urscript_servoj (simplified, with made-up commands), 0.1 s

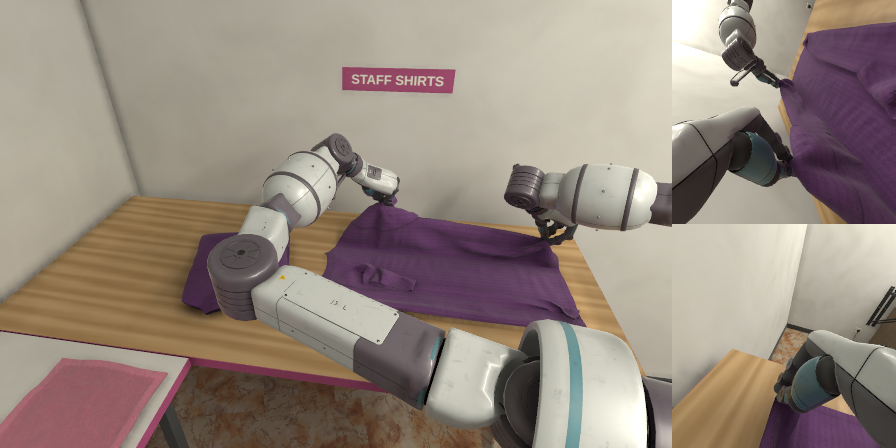R joints 135 2 -101 78 -113 110 -22, 844 119 897, 36 3 -93, 16 -99 3, 0, tips 19 52 153, 30 61 154, 4 63 154. L joints -27 97 69 87 131 -56 -101, 764 586 979, 63 6 -78, -14 99 -4, 0, tips 22 -53 153, 31 -70 157, 6 -53 151. Torso joints 276. Base. Camera -284 340 1573, 79 30 -54, 34 -94 -2
right: servoj([2.3542, 0.0277, -1.7555, 1.3559, -1.9783, 1.9183, -0.3759])
right: rq_move(255)
right: set_thumb([0.019, 0.052, 0.153])
right: set_index([0.030, 0.061, 0.154])
right: set_middle([0.004, 0.063, 0.154])
left: servoj([-0.4707, 1.6864, 1.2098, 1.5265, 2.2780, -0.9803, -1.7615])
left: rq_move(255)
left: set_thumb([0.022, -0.053, 0.153])
left: set_index([0.031, -0.070, 0.157])
left: set_middle([0.006, -0.053, 0.151])
set_torso([0.276])
set_base([0.000, 0.000, 0.0000])

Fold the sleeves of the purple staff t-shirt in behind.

right: servoj([2.3777, 0.0261, -1.7892, 1.3711, -1.9406, 1.8976, -0.3534])
right: set_thumb([0.026, 0.084, 0.138])
right: set_index([0.029, 0.040, 0.144])
right: set_middle([0.006, 0.053, 0.148])
left: servoj([-0.4679, 1.6674, 1.2112, 1.5491, 2.2738, -0.9830, -1.7595])
left: set_thumb([0.023, -0.068, 0.147])
left: set_index([0.029, -0.051, 0.150])
left: set_middle([0.007, -0.055, 0.152])
set_torso([0.278])
set_base([0.000, 0.000, -0.0001])
